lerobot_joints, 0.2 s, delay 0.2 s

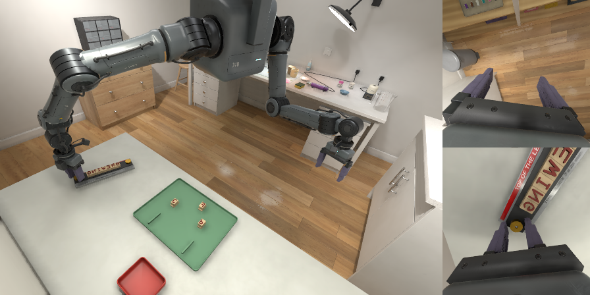R joints -53 76 -75 66 39 10 153, -214 -665 839, 0 0 -100, 86 50 0, 36. L joints 15 -6 -11 94 11 -104 80, 520 124 977, 8 -12 -99, -98 19 -10, 94. Torso joints 646. Base. Camera 643 -690 1580, -53 57 -63, 67 73 10
{"right_j1.pos": -52.6, "right_j2.pos": 76.4, "right_j3.pos": -75.2, "right_j4.pos": 66.5, "right_j5.pos": 38.9, "right_j6.pos": 10.0, "right_j7.pos": 153.5, "right_grip.pos": 38, "left_j1.pos": 15.3, "left_j2.pos": -6.2, "left_j3.pos": -10.9, "left_j4.pos": 93.5, "left_j5.pos": 10.8, "left_j6.pos": -104.3, "left_j7.pos": 80.1, "left_grip.pos": 100, "t1.pos": 645.5, "forward.pos": 0.0, "left.pos": 0.0, "turn_left.pos": 0.0}

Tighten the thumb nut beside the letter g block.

{"right_j1.pos": -52.3, "right_j2.pos": 76.4, "right_j3.pos": -75.6, "right_j4.pos": 66.4, "right_j5.pos": 39.0, "right_j6.pos": 10.0, "right_j7.pos": 150.6, "right_grip.pos": 34, "left_j1.pos": 15.3, "left_j2.pos": -6.2, "left_j3.pos": -10.9, "left_j4.pos": 93.5, "left_j5.pos": 10.8, "left_j6.pos": -104.4, "left_j7.pos": 80.1, "left_grip.pos": 100, "t1.pos": 645.4, "forward.pos": 0.0, "left.pos": 0.0, "turn_left.pos": 0.0}
